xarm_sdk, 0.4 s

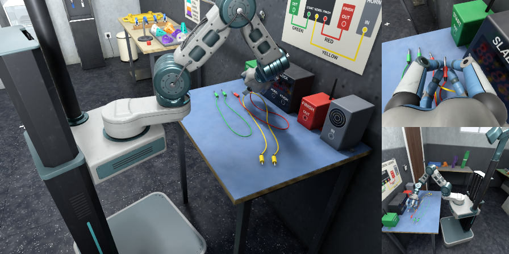R 634 -26 82, 41 65 -64, 36 -76 -54, 16, tips 0 -16 157, 16 0 158, 0 19 158, -18 0 158. Base. Camera -185 -718 614, 47 66 -58, 80 -60 -4
arm.set_servo_cartesian([633.8, -25.8, 81.7, -139.6, -33.1, 0.4])
arm.set_gripper_position(85)
arm.move_thumb(0.0, -16.4, 157.2)
arm.move_index(16.3, 0.0, 158.0)
arm.move_middle(0.0, 18.7, 158.2)
arm.move_ring(-18.3, 0.0, 157.8)
base.move(0.0, 0.0, 0.0)

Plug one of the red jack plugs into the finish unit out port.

arm.set_servo_cartesian([606.6, -113.8, 78.9, -139.8, -32.6, -26.3])
arm.set_gripper_position(6)
arm.move_index(16.6, 0.0, 157.4)
arm.move_middle(0.0, 2.6, 150.7)
arm.move_ring(-4.3, 0.0, 151.8)
